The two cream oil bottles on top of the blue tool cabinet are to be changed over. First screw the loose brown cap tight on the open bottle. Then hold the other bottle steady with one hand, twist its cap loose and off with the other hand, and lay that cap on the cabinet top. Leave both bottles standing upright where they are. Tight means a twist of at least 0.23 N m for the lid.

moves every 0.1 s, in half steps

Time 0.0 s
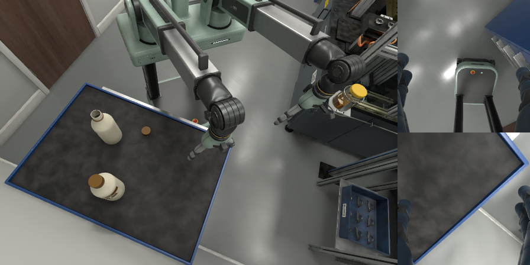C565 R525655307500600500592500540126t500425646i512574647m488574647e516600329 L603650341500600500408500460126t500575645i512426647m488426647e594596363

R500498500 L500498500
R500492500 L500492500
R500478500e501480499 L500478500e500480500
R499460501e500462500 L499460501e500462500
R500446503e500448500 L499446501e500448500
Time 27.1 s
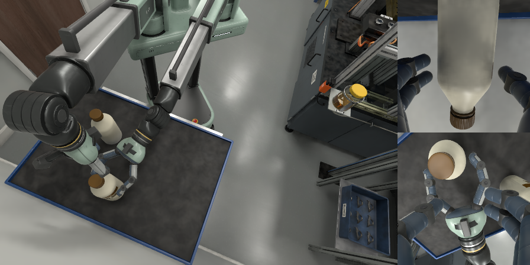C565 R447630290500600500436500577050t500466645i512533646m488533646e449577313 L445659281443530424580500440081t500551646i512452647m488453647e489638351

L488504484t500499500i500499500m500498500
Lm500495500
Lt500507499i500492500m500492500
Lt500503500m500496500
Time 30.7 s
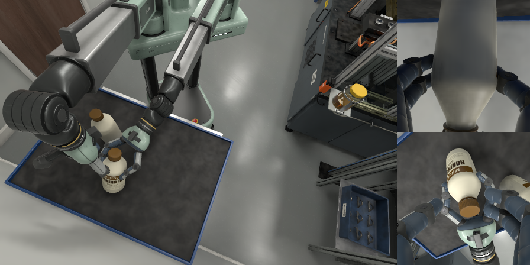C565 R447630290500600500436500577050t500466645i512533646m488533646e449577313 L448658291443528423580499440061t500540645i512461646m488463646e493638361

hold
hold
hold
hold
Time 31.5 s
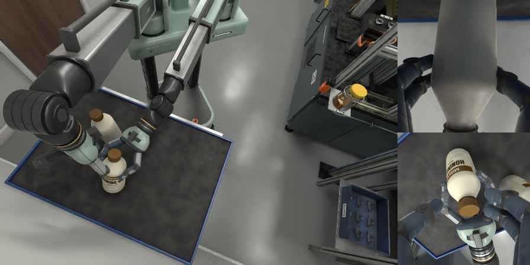C565 R447630290500600500436500577050t500466645i512533646m488533646e449577313 L448658290443528423580500440061t500540645i512461646m488463646e492638361

L487506477
L483508472
L481510469
L481510469
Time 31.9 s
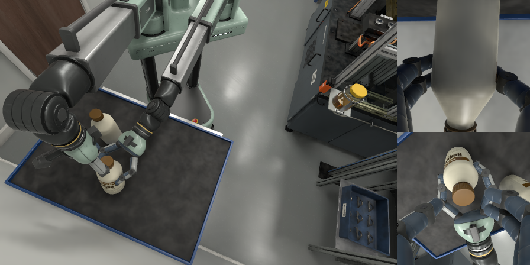C565 R447630290500600500436500577050t500466645i512533646m488533646e449577313 L445658286442529423580500440061t500540645i512460646m488463647e490638357

L482512471
L485512474
L488510481
L492508485
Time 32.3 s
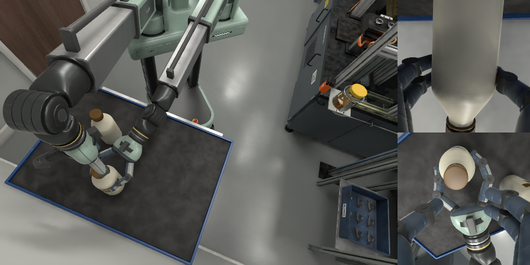C565 R447630290500600500436500577050t500466645i512533646m488533646e449577313 L443659283442529424580500440061t500540645i512460646m488462647e488638353

hold
hold
hold
hold
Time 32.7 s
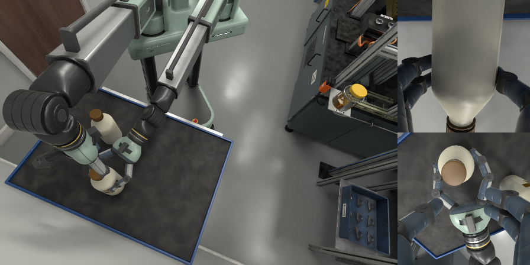C565 R447630290500600500436500577050t500466645i512533646m488533646e449577313 L443659282442530424580500440062t500540645i512460646m488462647e487638352

L501494499
L503482500
L503476500
L503472503
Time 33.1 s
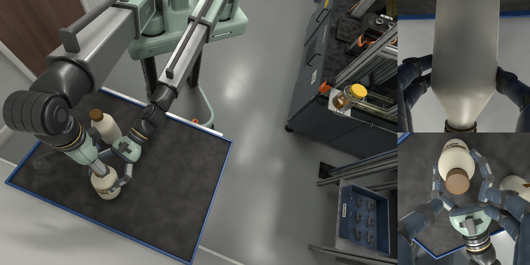C565 R447630289500600500436500577050t500466645i512533646m488533646e449577313 L443658282442530424580500440061t500540645i512460646m488463647e487637352

L505476509
L510480518
L515486526
L519490531
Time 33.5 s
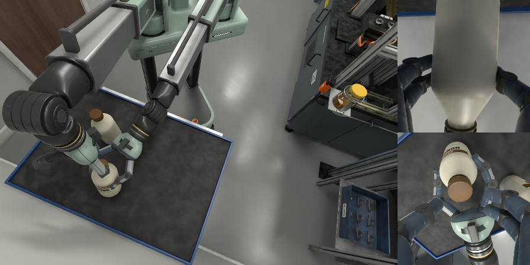C565 R447630290500600500436500577050t500466645i512533646m488533646e449577313 L444655284442529424580500440061t500540645i512460646m488463647e488635354

L519494534
L518498532
L515504526
L512508519
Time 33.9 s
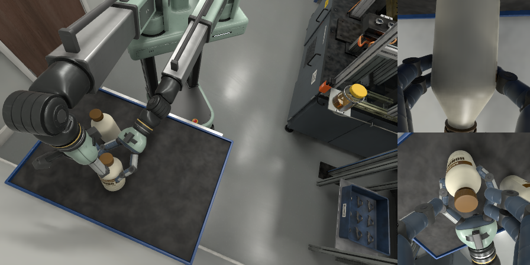C565 R447630290500600500436500577050t500466645i512533646m488533646e449577313 L447656289442529424580500440061t500540645i512460646m488463647e491635359

L508512512
L504514507
L504514504
L503510503
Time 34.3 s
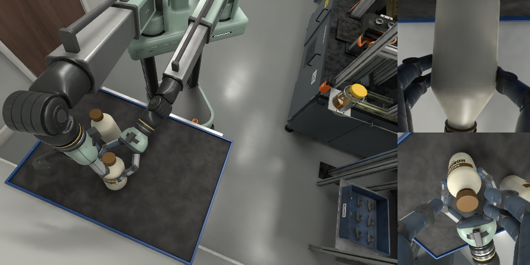C565 R447630290500600500436500577050t500466645i512533646m488533646e449577313 L447658290442529423580500440061t500540645i512460646m488463647e491638360

L503506503
hold
hold
hold
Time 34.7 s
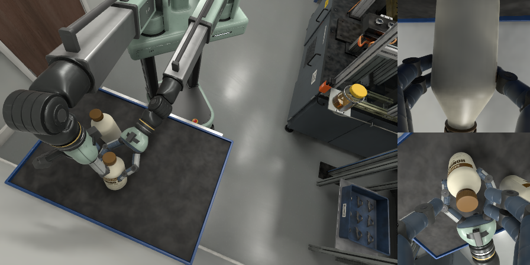C565 R447630290500600500436500577050t500466645i512533646m488533646e449577313 L447658290442528423580500440061t500540645i512460646m488463647e492638360

L500506497
L496506493
L494508487
L490508482
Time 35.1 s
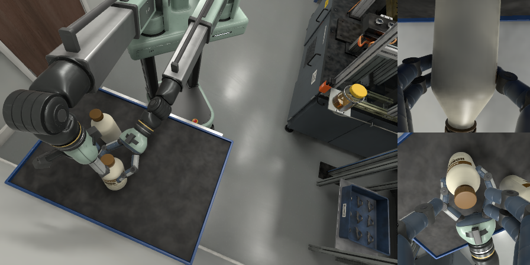C565 R447630290500600500436500577050t500466645i512533646m488533646e449577313 L446658289442529423580500440061t500540645i512460646m488463647e491638359

L488508481
L488510481
L491508484t500470493m500522495
L494506487
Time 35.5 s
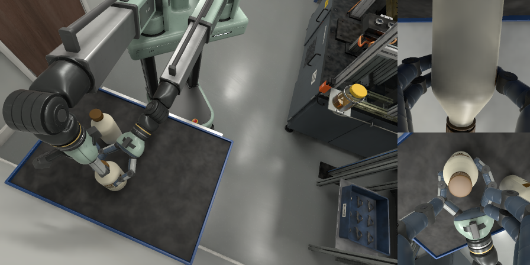C565 R447630290500600500436500577050t500466645i512533646m488533646e449577313 L444659286442529424580500440061t500540645i512460646m488462647e489638356

hold
hold
hold
hold
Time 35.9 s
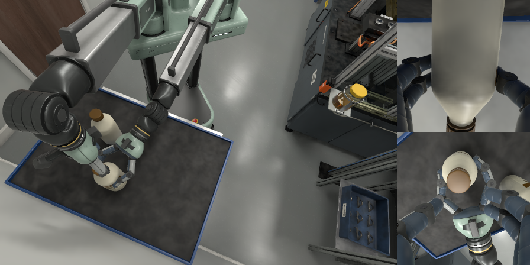C565 R447630290500600500436500577050t500466645i512533646m488533646e449577313 L444659285442530424580501440062t500540645i512460646m488462647e489638355

R498508491 Lt500485498i500514499m500511498
R494516484 L503498500t500499500i500501500m500499500
R491526478497502500500 Lt500502500i500498500m500498500
R491528478 Lt500504500i500496500m500496500
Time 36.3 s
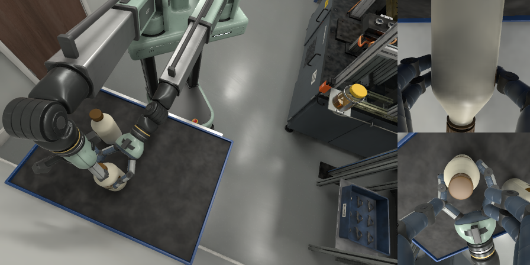C565 R446633287500600500437500577050t500466645i512533646m488533646e449578312 L444659285442529424580500440066t500542645i512458646m488460647e489638355

R494530484 L501498501t500505500i500495501m500494500
R495528488 Lt500505500i500495501m500494499
R498526491 L504498504t500503500i500499500m500496499
R499522496 L505498506t500501500i500501500m500499499
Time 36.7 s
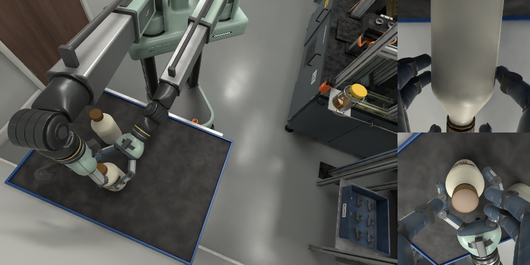C565 R445638285500600499437501578050t500466645i512533646m488533646e447583310 L444659285442529424580500440075t500546645i512454646m488454647e489639355

R501518499 L508500509
R501512501 L508500509
L507500507
hold
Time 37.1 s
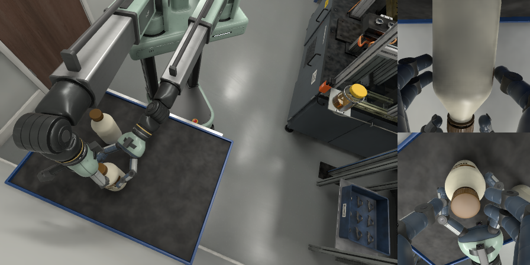C565 R444640285500600499437501578050t500466645i512533646m488533646e447585310 L445660286442529424580500440075t500546645i512455646m488455646e490639356

hold
hold
Lt500494500i500506500m500506500
Lt500497500i500502500m500502500
Lt500487500i500509500m500510500
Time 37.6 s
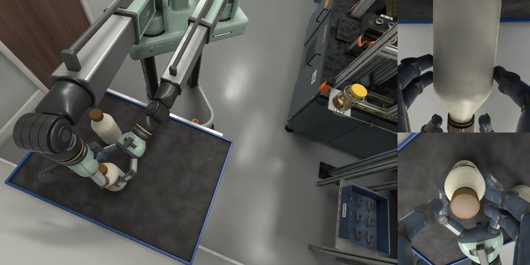C565 R444640285500600499437501578050t500466645i512533646m488533646e447585310 L445660287442529424580500440069t500543645i512457647m488457646e490639356

Lt500478496i500516498m500517498
Lt500470493i500523496m500524496
hold
Lt500469492i500526495m500527495
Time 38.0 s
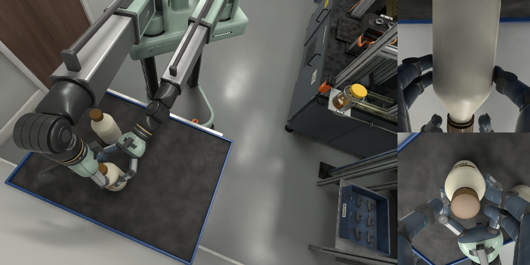C565 R444640285500600499437501578050t500466645i512533646m488533646e447585310 L445660286442529424580500440064t500540645i512459646m488459646e490639356

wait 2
Rt500505500i500496500m500495500
hold
Rt500505500i500496500
Rt500505500i500496500m500495500
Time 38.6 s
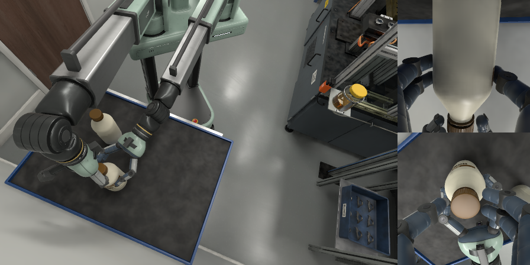C565 R444640285500600499437501578041t500471645i512529646m488529646e447585310 L445660286442529424580500440063t500540645i512460646m488459646e490639356

Rt500505500i500496500m500495500
Rt500505500i500496500
Rt500505500i500496500m500495500
Rt500505500i500496500m500495500
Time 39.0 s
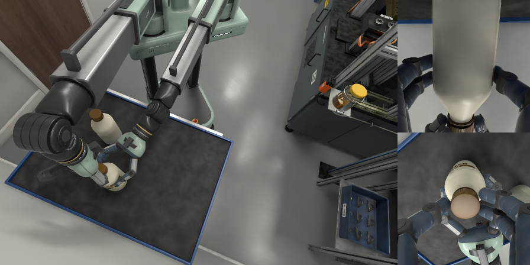C565 R444640285500600499437501578032t500476645i512525646m488525646e447585310 L445660286442529424580500440063t500540645i512460646m488459646e490639356

Rt500505500i500496500m500501500
Rt500499500i500496501m500501500
Rt500501500i500501501m500499500
Rt500512496i500493498m500489497
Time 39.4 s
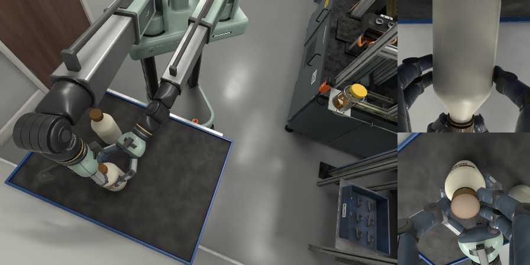C565 R444640285500600499437501578031t500476646i512523647m488525647e447585310 L445660286442529424580500440063t500540645i512460646m488459646e490639356

Rt500521492i500487495m500483495
Rt500519493m500485496
Rt500520491i500486495m500484495
Rm500483495
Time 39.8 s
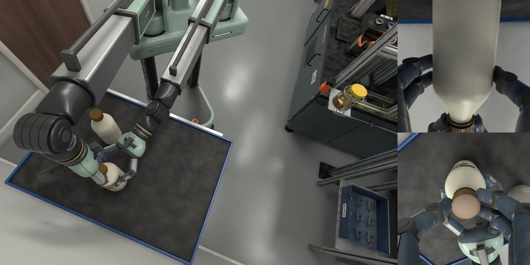C565 R444640285500600499437501578026t500479645i512522646m488523646e447585310 L445660287442529424580500440063t500540645i512460646m488459646e490639357

Rt500523490i500484495m500481494
Rt500525488i500482493m500479492
Rt500527487i500480493m500477492
hold
R501496501500498500500
R501496501500490500500
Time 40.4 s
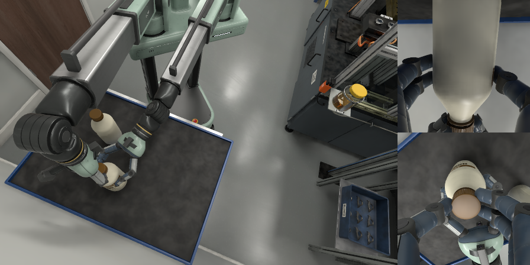C565 R444640285500600499437500577025t500479645i512521646m488523646e447585310 L445660287443529423580500440063t500540645i512460646m488459646e490639357

R501496501500482500500
R501496501500472500500
R503496500500464500500
R503496500500458500500
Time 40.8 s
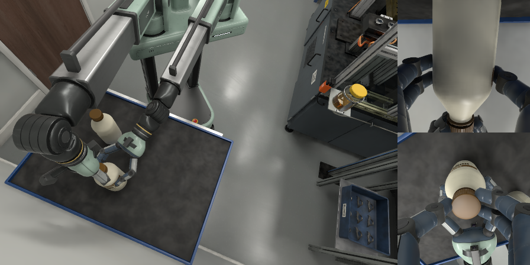C565 R445640285500600500426500567026t500479645i512522646m488523646e447585309 L445660286443529423580500440063t500539645i512460646m488459647e489639357

R503496500500456500500
R501498501500456500500
R503496503500456500500
R503496503500456500500
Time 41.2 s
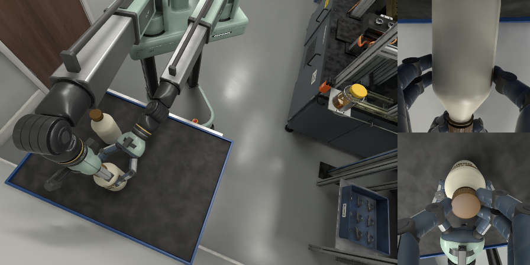C565 R445640285500600500413500549025t500479645i512522646m488521646e447585309 L445660286444529423581500441063t500539645i512459647m488458647e489639357

R503496500499456499500
R503496500499454499500i500479491m500480492
R503496500499452499500
R503496503500448500500
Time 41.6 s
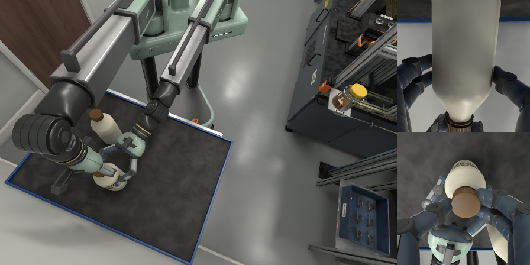C565 R445640285501600500404501528025t500479645i512522646m488521646e447585309 L445660286444529422581500442063t500539645i512459647m488459647e489639357

R503496503499448501500
R503496503499452501500
R503496503500462500500
R501496501500476500500t500524489i500481493m500481493
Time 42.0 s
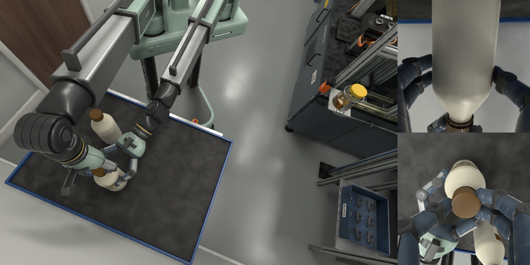C565 R445640285500600500400500504025t500479645i512522646m488522646e447585310 L445660286443529423580500440063t500539645i512459647m488458647e490639357

Rt500519492i500486495m500486495
hold
hold
R503498500t500519493i500485495m500485495
Rt500520492i500484495m500484495
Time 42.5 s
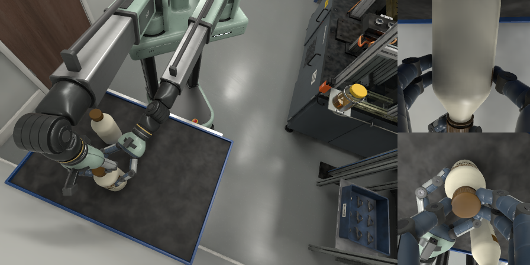C565 R445640285500600500400500501026t500479645i512522646m488522646e447585310 L445660286443529423580500440063t500539645i512459647m488458647e490639356

R503498500500488500500t500521491i500483494m500483494
R501496501500466500500t500523490i500482494m500482494
R503496503500436500500t500525489i500480493m500480493
R501496504500404500500t500526488i500479492m500479492
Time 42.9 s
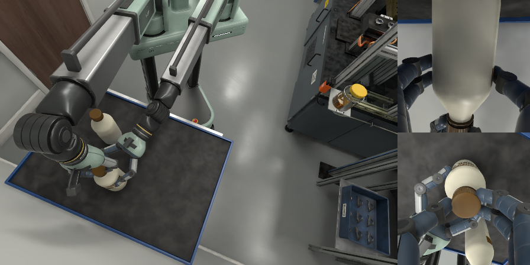C565 R445640285500600500401500486026t500480645i512522646m488522646e447585310 L445660286443529423580500440063t500539645i512459647m488459647e490639356

R501496504500382500500
R501496504500370500500
R500496503500366500500
R500496503500366500500
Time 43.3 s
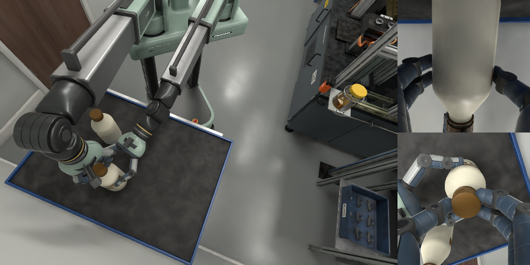C565 R445640286500600500438500422025t500480645i512522646m488522646e447585310 L445660286443529423580500440063t500539645i512459647m488459647e490639356

R500496503500366500500
R500496503500364500500
R499496501500364500500
R499496501500364500500
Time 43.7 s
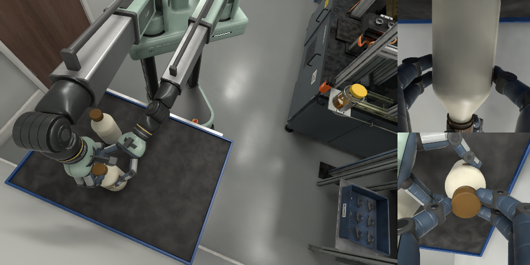C565 R444640286500600500498500400025t500480645i512522646m488522646e447585310 L445660286443529423580500440063t500539645i512459647m488459647e490639356

R499496501501364499500
R499496501500364500500
R499496499500364500500
R499496499500364500500
